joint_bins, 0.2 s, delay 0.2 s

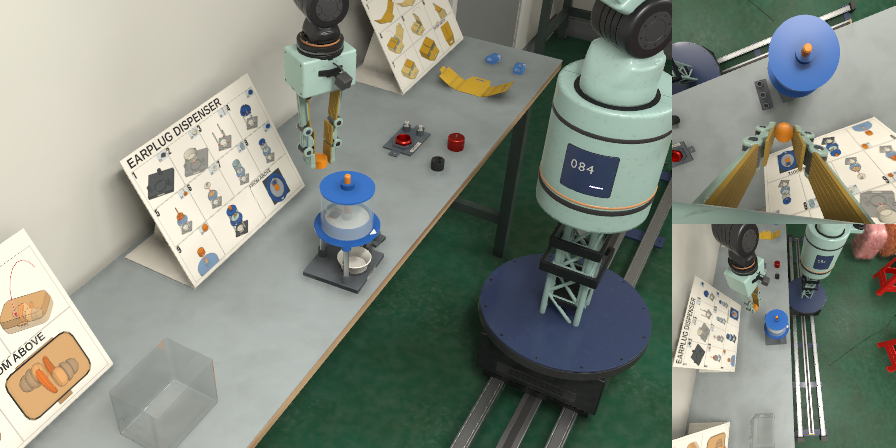R joints 37 36 107 -1 37 -98, 617 -454 210, 0 -2 -100, 88 -47 1, 32. Torso joints 144. Base. Camera 1810 303 1141, -67 -40 -62, -52 86 0

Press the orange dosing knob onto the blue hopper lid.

117 122 124 128 137 139 32 128 128 128 128
